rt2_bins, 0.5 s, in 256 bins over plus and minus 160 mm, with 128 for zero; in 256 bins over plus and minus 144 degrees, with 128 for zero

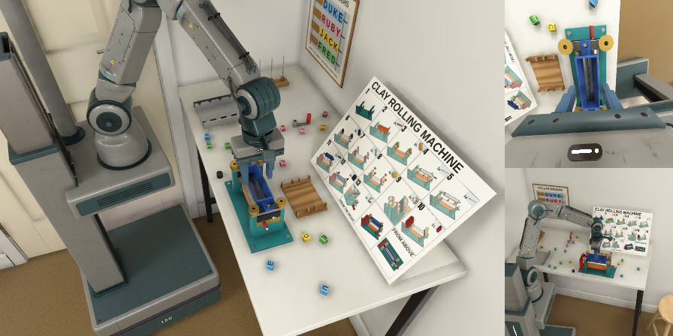R 316 -388 135, 0 0 -100, -99 14 0, 50. Camera 24 -933 796, 32 62 -72, 89 -46 0

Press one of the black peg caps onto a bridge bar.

0 118 173 175 128 128 126 182
